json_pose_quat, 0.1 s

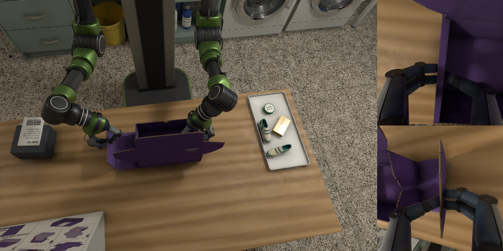R 583 -210 65, 29 28 -92, 4 -96 -28, 0, tips 0 -3 126, 12 13 129, -12 12 129. L 604 113 50, 21 0 -98, -4 -100 -1, 4, tips 0 10 128, 12 -11 129, -12 -11 129. Base. Camera 973 -38 1010, -41 12 -91, 16 98 6
{"right": {"position": [0.583, -0.210, 0.065], "rotation": [0.142, -0.979, -0.001, -0.148], "gripper": 0.000, "thumb": [0.000, -0.003, 0.126], "index": [0.012, 0.013, 0.129], "middle": [-0.012, 0.012, 0.129]}, "left": {"position": [0.604, 0.113, 0.050], "rotation": [0.001, -0.994, 0.018, -0.107], "gripper": 0.004, "thumb": [0.000, 0.010, 0.128], "index": [0.012, -0.011, 0.129], "middle": [-0.012, -0.011, 0.129]}, "base": [0.000, 0.000, 0.000]}

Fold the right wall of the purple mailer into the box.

{"right": {"position": [0.584, -0.204, 0.068], "rotation": [0.110, -0.983, 0.001, -0.146], "thumb": [0.000, 0.007, 0.119], "index": [0.012, 0.003, 0.124], "middle": [-0.012, 0.002, 0.124]}, "left": {"position": [0.603, 0.112, 0.046], "rotation": [-0.001, -0.994, 0.019, -0.105], "gripper": 0.000, "thumb": [0.000, -0.004, 0.119], "index": [0.012, 0.003, 0.122], "middle": [-0.012, 0.003, 0.121]}}
